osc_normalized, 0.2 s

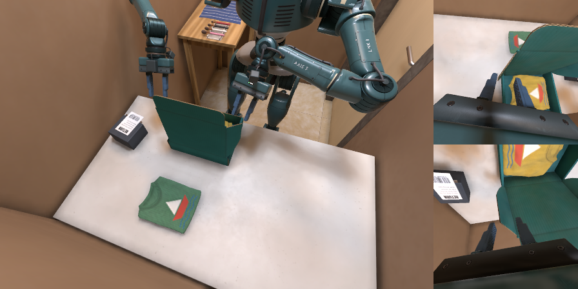R 476 -250 278, 59 21 -78, -31 95 2, 43. L 434 60 282, 63 -6 -77, -10 -99 0, 36. Base. Camera 835 209 832, -42 -26 -87, -47 88 -4

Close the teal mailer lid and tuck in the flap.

[-0.003, -0.001, 0.022, 0.065, 0.059, 0.014, 0.15, 0.028, -0.012, 0.085, 0.010, 0.007, -0.176, 0.40, 0.000, 0.000, 0.000]
